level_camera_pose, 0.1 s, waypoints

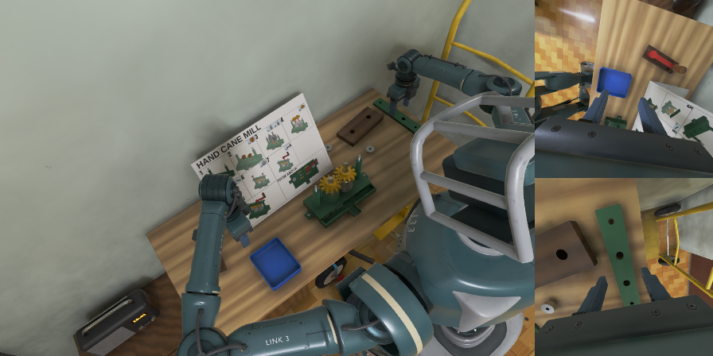R 359 1004 965, 1 100 0, 81 -1 58, 60. L -183 797 386, 0 100 0, -60 0 80, 52. Base. Camera 1053, -11 82 56, 99 14 0
R590751491501600500581499558060 L454699347500600500440500580052 B500500500

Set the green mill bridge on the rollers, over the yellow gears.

R589758491501600500581500558060 L454699347500600499441500581052
